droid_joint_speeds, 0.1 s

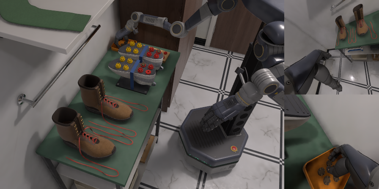R joints 17 52 46 39 -7 -57 -52, 622 -475 26, 0 0 -100, 100 -7 0, 21, tips 14 27 124, 24 63 125, 6 64 125, -10 43 56, -22 42 51. L joints 89 70 -51 105 75 -95 3, 403 441 334, 0 0 -100, -100 0 0, 96, tips 15 12 123, 21 -106 124, 4 -106 125, -13 -107 122, -28 -104 102. Torso joints 632. Base. Camera 825 924 1144, -16 -63 -76, -97 23 1

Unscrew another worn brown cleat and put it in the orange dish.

[0.00, 0.00, 0.00, 0.00, 0.00, 0.00, 0.00, 0.73, 0.000, 0.000, 0.000, -0.001, 0.018, -0.002, 0.000, 0.015, -0.002, 0.001, -0.011, 0.011, -0.005, -0.010, 0.003, 0.00, 0.00, 0.00, 0.00, 0.00, 0.00, 0.00, 0.00, 0.000, 0.000, 0.000, 0.000, 0.000, 0.000, 0.000, 0.000, 0.000, 0.000, 0.000, 0.000, 0.000, 0.000, 0.000, 0.000, 0.000, 0.000, 0.00]
